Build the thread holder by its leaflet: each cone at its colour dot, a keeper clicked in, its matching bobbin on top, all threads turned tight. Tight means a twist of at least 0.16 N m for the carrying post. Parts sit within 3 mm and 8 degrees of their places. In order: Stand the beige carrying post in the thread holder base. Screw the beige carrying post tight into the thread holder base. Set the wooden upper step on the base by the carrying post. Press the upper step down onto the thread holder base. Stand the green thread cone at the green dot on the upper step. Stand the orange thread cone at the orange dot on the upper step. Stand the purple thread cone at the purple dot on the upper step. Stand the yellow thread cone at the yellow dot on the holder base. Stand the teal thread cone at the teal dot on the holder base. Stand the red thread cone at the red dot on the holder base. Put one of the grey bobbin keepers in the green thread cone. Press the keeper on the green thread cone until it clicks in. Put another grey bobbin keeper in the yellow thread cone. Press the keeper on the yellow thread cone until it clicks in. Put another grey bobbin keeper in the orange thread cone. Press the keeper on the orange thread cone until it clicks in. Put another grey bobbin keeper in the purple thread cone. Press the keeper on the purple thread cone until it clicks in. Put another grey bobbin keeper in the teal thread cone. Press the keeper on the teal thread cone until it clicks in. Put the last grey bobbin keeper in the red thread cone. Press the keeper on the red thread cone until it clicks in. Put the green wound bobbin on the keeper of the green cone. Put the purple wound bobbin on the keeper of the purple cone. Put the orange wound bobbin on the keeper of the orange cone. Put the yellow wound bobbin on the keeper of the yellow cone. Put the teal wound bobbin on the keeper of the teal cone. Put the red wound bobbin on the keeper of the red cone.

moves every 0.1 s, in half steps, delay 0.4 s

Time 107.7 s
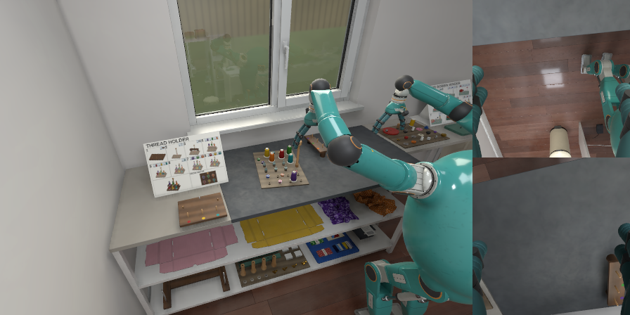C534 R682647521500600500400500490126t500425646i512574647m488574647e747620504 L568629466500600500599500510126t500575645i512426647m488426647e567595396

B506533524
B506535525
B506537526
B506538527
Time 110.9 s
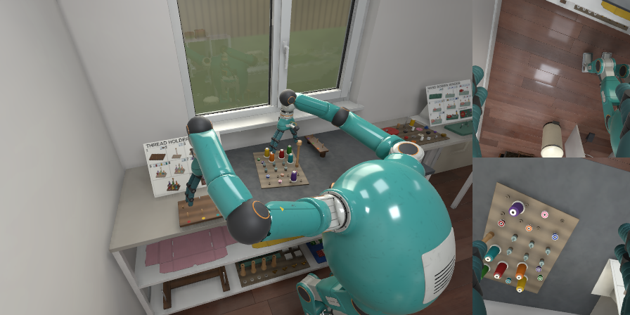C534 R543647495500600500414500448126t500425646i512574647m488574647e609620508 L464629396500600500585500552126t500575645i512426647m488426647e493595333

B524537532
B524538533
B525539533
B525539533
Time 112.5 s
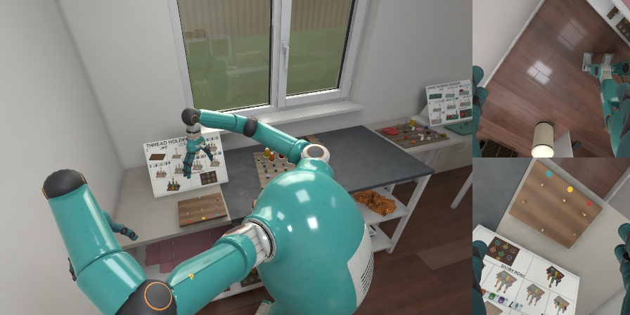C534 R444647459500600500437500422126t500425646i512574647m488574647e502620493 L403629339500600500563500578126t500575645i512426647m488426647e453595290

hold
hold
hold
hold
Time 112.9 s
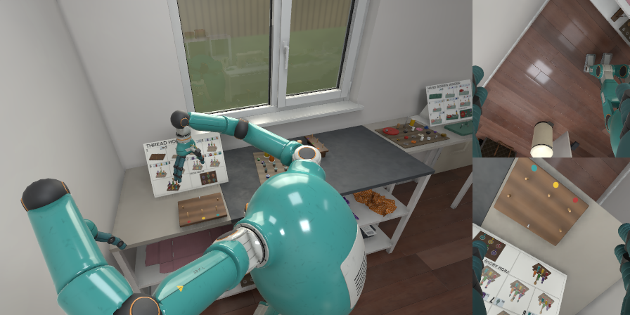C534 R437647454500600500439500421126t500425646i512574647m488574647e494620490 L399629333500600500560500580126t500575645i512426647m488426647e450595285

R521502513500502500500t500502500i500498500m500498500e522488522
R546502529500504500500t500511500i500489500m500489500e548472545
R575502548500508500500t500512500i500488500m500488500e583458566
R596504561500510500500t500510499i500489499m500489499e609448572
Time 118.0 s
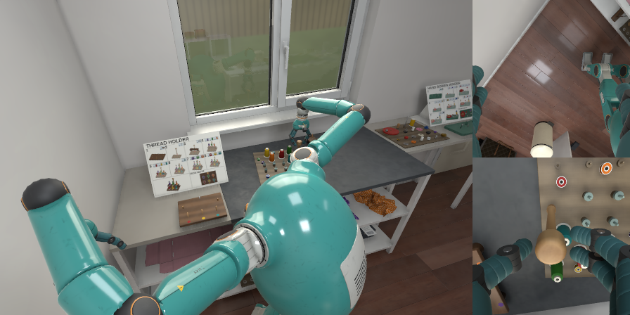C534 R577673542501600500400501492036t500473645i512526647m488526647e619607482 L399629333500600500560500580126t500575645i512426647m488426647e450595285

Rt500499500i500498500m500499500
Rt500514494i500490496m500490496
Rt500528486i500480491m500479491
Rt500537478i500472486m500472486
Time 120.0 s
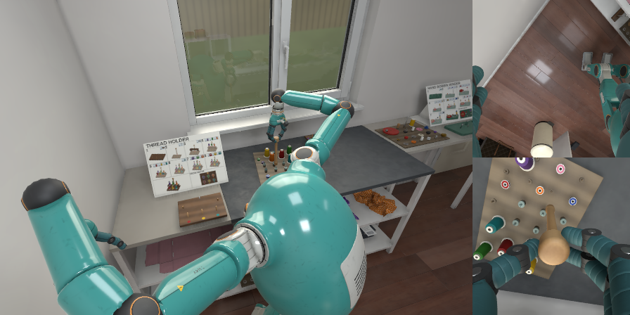C534 R538656525501600500415501447019t500482644i512518646m488518646e608608495 L399629333500600499560500580126t500575645i512426647m488426647e450595285

R384492448499438503500e385506543
R386492447498440501500e379504533
R384492448498440501500e375500521
R384496448498442501500
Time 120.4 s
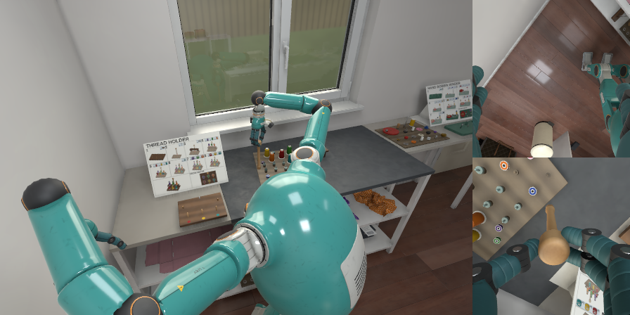C534 R513653513500600499445499417019t500482644i512518646m488518646e588610509 L399629333500600499560500580126t500575645i512426647m488426647e450595285

R384496448499442503500
R384500448499446503500
R384502448501448502500
R383506446500452500500e378504465
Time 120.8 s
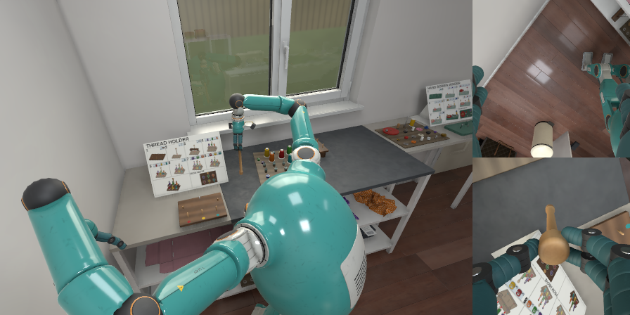C534 R488651502500600498488498401019t500482644i512518646m488518646e562612517 L399629333500600499560500580126t500575645i512426647m488426647e450595285

R383510446500456500500e383500453
R390520449501462502500
R396532453499468503500
R418542463499476503500
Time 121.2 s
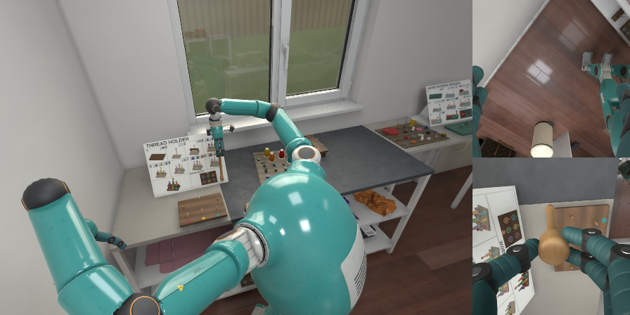C534 R463651491501600498528497404019t500482644i512518646m488518646e534613514 L399629333500600499560500580126t500575645i512426647m488426647e450595285

R450544480501484502500
R477534492501492502500
R495516498
hold
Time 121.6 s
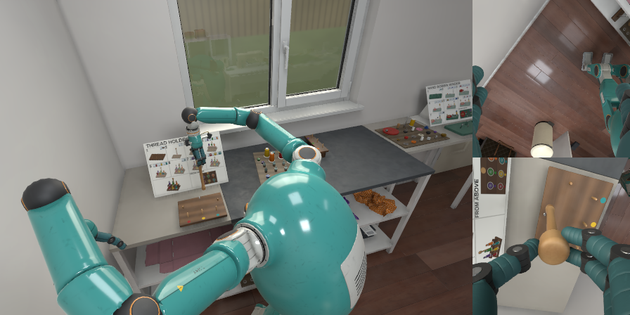C534 R439657480502600497553496415019t500482644i512518646m488518646e510615503 L399629333500600499560500580126t500575645i512426647m488426647e450595285

hold
hold
R498508505
R497514511
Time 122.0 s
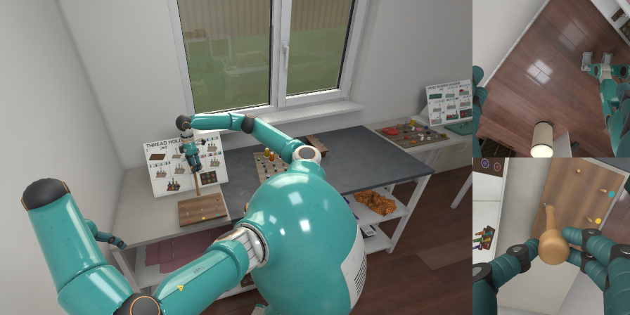C534 R435662478502600498557497418019t500482644i512518646m488518646e504619500 L399629333500600500560500580126t500575645i512426647m488426647e450595285

R498518513
R498516513
hold
R499502503
hold
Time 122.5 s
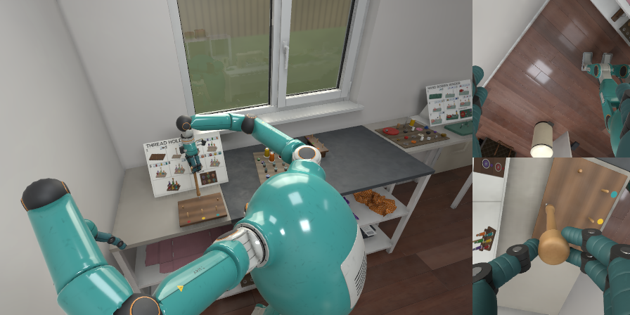C534 R434663479501600498557497418019t500482644i512518646m488518646e504620500 L399629333500600500560500580126t500575645i512426647m488426647e450595285

hold
R500502500
R500504500499500498500
R499506498
R499510498
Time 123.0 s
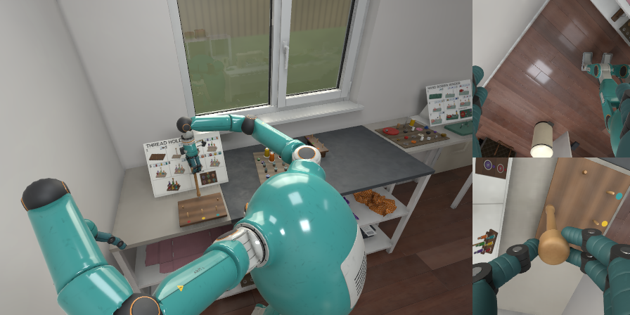C534 R434666481501600498557497418019t500482644i512518646m488518646e504621500 L399629333500600500560500580126t500575645i512426647m488426647e450595285

R500512500
R500512500
R500510500
R500512500
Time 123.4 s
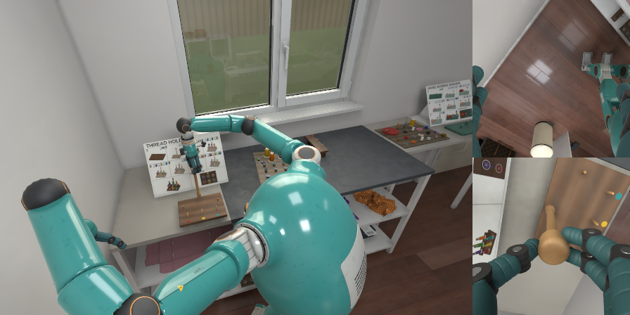C534 R434667480502600497557496418019t500482644i512518646m488518646e504621500 L399629333500600500560500580126t500575645i512426647m488426647e450595285

R500510500
R500506500
R500500500
hold
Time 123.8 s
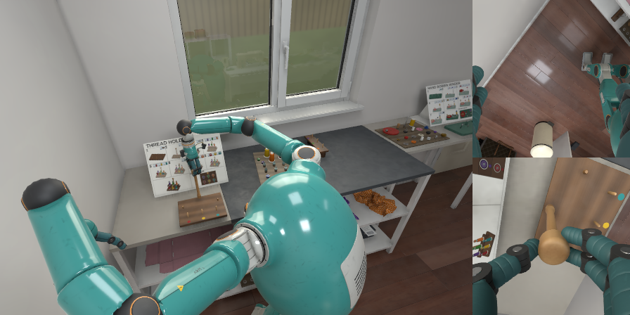C534 R434669480502600497557497418019t500482644i512518646m488518646e504623501 L399629333500600500560500580126t500575645i512426647m488426647e450595285

Rt500533481m500471486
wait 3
R502500499500546500500
R503500501500592500500
R503500501500610500500
R503500501497612499500e511494508
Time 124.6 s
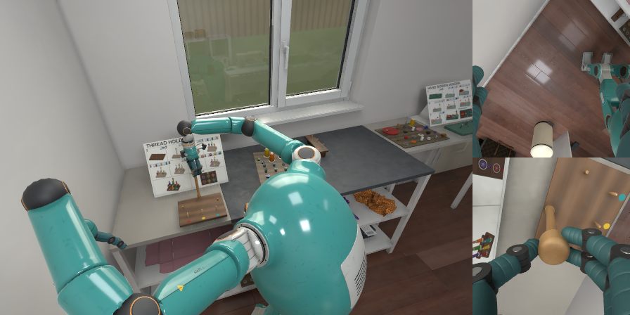C534 R434670481502600497557497418019t500482644i512518646m488518646e504623501 L399629333500600500560500580126t500575645i512426647m488426647e450595285

R502500499497612499500
R502500499500612500500
R502500499500612500500e506490503
R500500500500612500500
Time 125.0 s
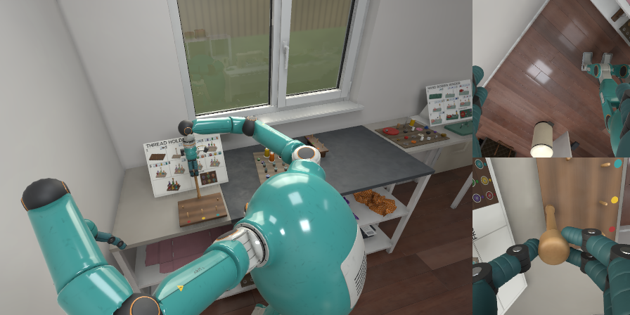C534 R434670481500600497507497400019t500482644i512518646m488518646e505624502 L399629333500600500560500580126t500575645i512426647m488426647e450595285

R500500500500612500500
R500500500498612501500
R500500500498612501500e502486499
R500500500499612498500
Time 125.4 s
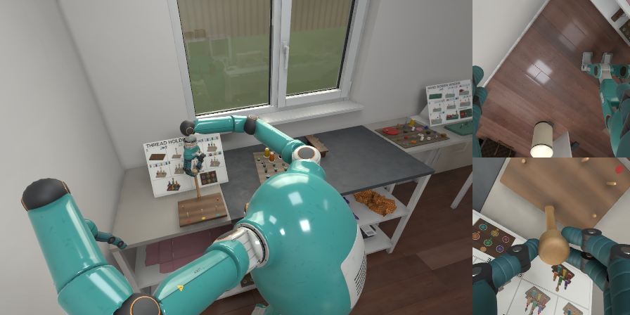C534 R435670480498600497431497428019t500482644i512518646m488518646e507622503 L399629333500600500560500580126t500575645i512426647m488426647e450595285

R499500498500612500500
R500500500500614500500
R498500501500612500500e497488495
R498500501500612500500
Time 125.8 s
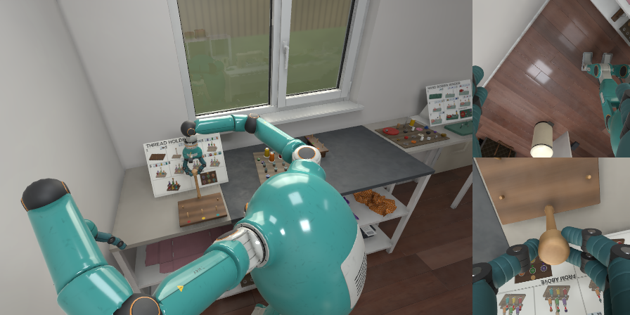C534 R435670480496600500400496502019t500482644i512518646m488518646e507620503 L399629333500600500560500580126t500575645i512426647m488426647e450595285

R498500501500612500500
R498500501500612500500
R498500501500612500500e492486490
R499500503500614500500
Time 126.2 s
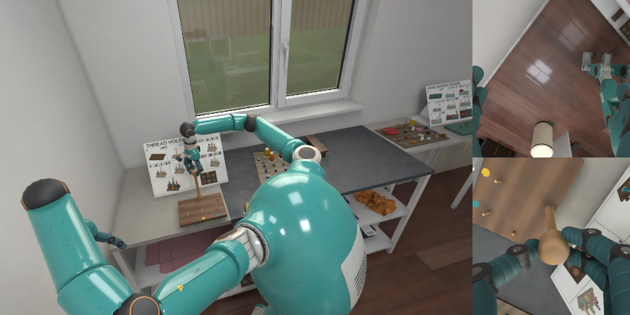C534 R435670480498600502434497575019t500482644i512518646m488518646e507618502 L399629333500600500560500580126t500575645i512426647m488426647e450595285

R499500503500612500500
R499500503499604498500
R501500502499566498500
R501500502500526500500
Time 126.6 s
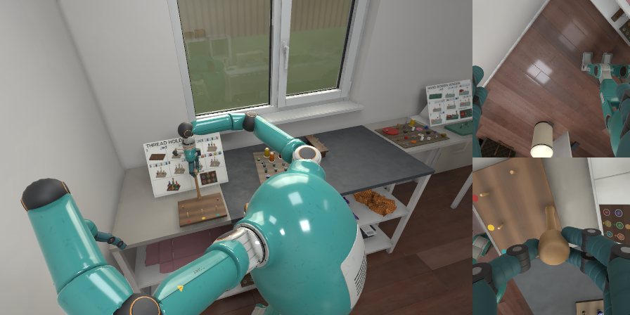C534 R434670479500600503500497600019t500482644i512518646m488518646e505616500 L399629333500600500560500580126t500575645i512426647m488426647e450595285

hold
hold
R503500501500494500500t500526488i500478491m500478491
R503500501500482500500t500509497i500492498m500492498
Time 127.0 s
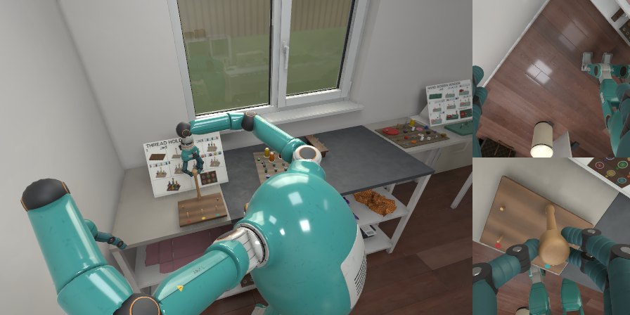C534 R434670480503600502570497571019t500482644i512518646m488518646e504615499 L399629333500600500560500580126t500575645i512426647m488426647e450595285

R503500501500448500500t500499500i500501500m500501500e501500502
R503502501500414500500t500498500i500502500m500502500
R503502501500396500500t500498500i500503500m500503500
R501500502500388500500t500497500i500504500m500504500e506504506
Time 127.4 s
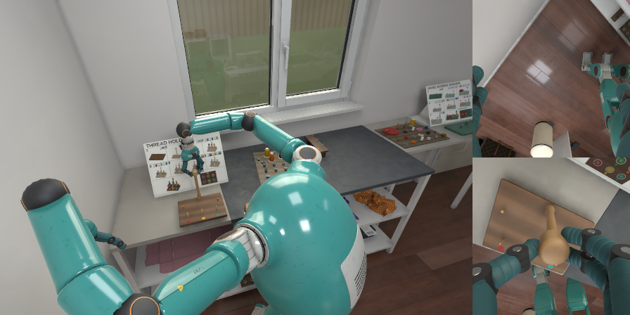C534 R434670480502600502573497568019t500482644i512518646m488518646e504615499 L399629333500600500560500580126t500575645i512426647m488426647e450595285

R501500502500386500500
R501500502500386500500t500499499
R502500499500386500500
R500500500500386500500e505504504
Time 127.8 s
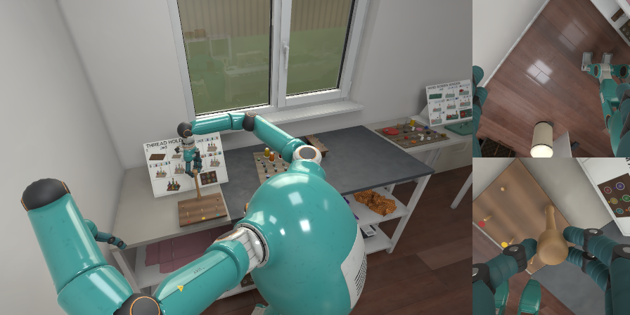C534 R434670480501600503527497596025t500478645i512520646m488520646e505617500 L399629333500600500560500580126t500575645i512426647m488426647e450595285

R500500500499384498500i500501500m500501500
R500498500499384498500t500499501m500502500
R500502500500386500500t500498501i500502500
R500500500500386500500t500498501e501504502
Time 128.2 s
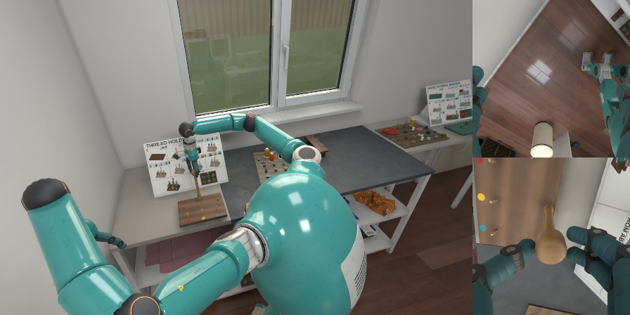C534 R435670480498600503446497584030t500476644i512523646m488523646e506618502 L399629333500600500560500580126t500575645i512426647m488426647e450595285

R501500502502386499500
R498500501502384499500
R500502500502384499500t500499500
R498500501502386499500e496502497
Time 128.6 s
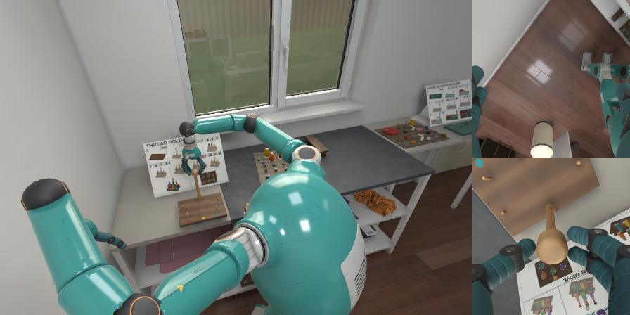C534 R435670480498600500401498514032t500475645i512524646m488525646e506620502 L399629333500600500560500580126t500575645i512426647m488426647e450595285

R500500500502386499500
R500500500500386500500
R500500500500386500500
R498500501502386499500e495500496
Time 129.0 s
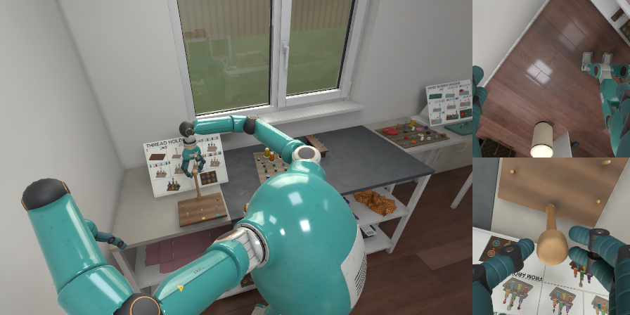C534 R435670480499600500425499434034t500474645i512525646m488525646e506622502 L399629333500600500560500580126t500575645i512426647m488426647e450595285

R498500501502386499500
R499498498502386499500
R499502498500384500500
R499500498501384502500e501500502
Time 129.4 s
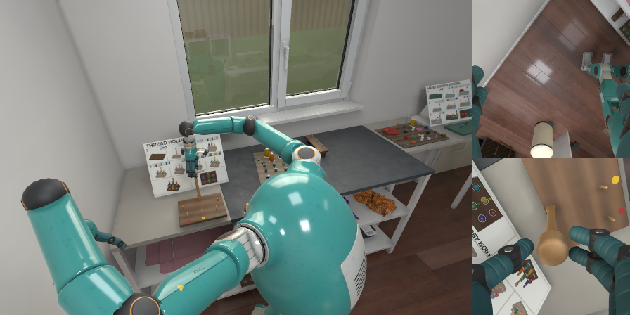C534 R435670480500600499499499400035t500473645i512525646m488525646e505623502 L399629333500600500560500580126t500575645i512426647m488426647e450595285

R500500500501386502500
R502498499501394502500
R500498500500434500500
R500500500500476500500
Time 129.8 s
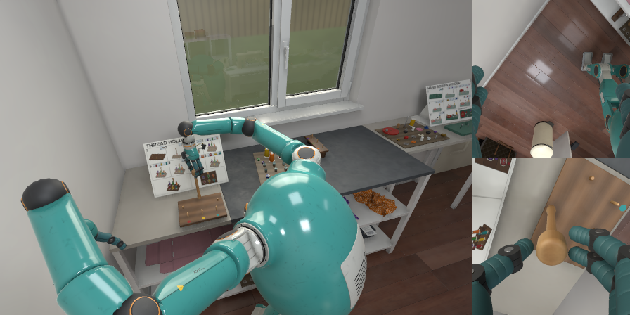C534 R434670480501600500575499434035t500473645i512525646m488525646e504624501 L399629333500600500560500580126t500575645i512426647m488426647e450595285

R500502500500496500500
hold
Rt500504500i500496500m500496500
R500500500500506500500i500495500
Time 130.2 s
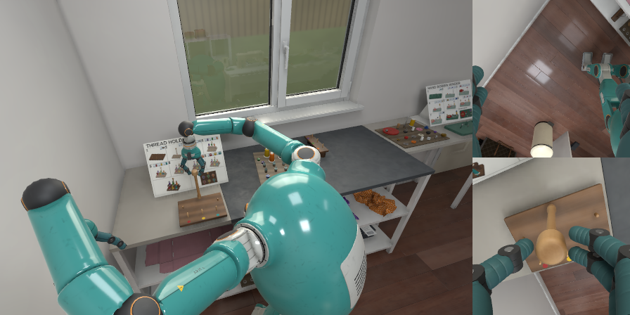C534 R434670480500600500600500498035t500473645i512525646m488525646e504624502 L399629333500600500560500580126t500575645i512426647m488426647e450595285

R500500500500510500500t500504500m500496500
R500500500500512500500t500504500i500495500m500496500
R500500500500520500500t500499500i500495500m500496500
R500500500500542500500t500499500i500495500m500496500
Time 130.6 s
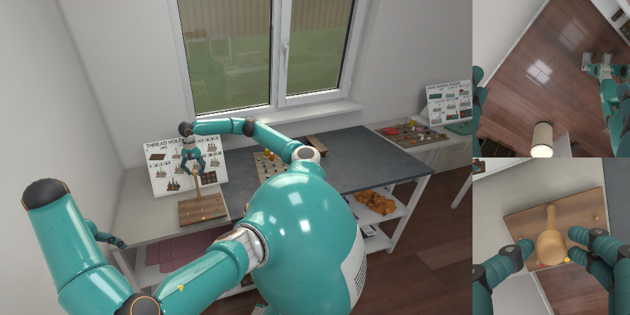C534 R434670480500600500600500500031t500475645i512524646m488523646e505625502 L399629333500600500560500580126t500575645i512426647m488426647e450595285

R500500500500566500500i500498500m500496500e502492499
R498500501500586500500t500506499i500497499m500497499
R498500501500600500500t500516495i500490496m500490496
R498502501500604500500t500524490i500483493m500482493
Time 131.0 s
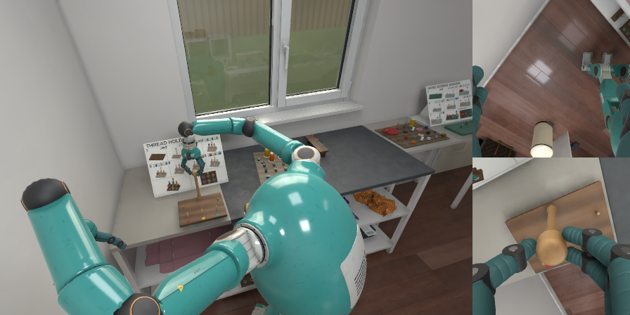C534 R434670480500600500599500490025t500478645i512519647m488519646e504625502 L399629333500600500560500580126t500575645i512426647m488426647e450595285

R498500501500606500500i500483493m500482493e499492498
R500500500500606500500t500518492i500485494m500484494
R500500500498606501500t500519491i500484493m500483493
R498500501498606501500t500522490i500482492m500481492e500492500
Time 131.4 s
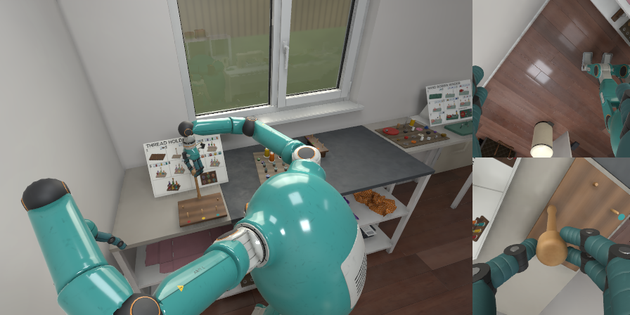C534 R434670480500600501569500428021t500480645i512516646m488518646e505624501 L399629333500600500560500580126t500575645i512426647m488426647e450595285

R498500501500606500500t500519492i500484494m500483494
R498500501500606500500t500521490i500482492m500481492
R498500501500606500500t500523489i500481492m500480492
R498500501500606500500e502492499
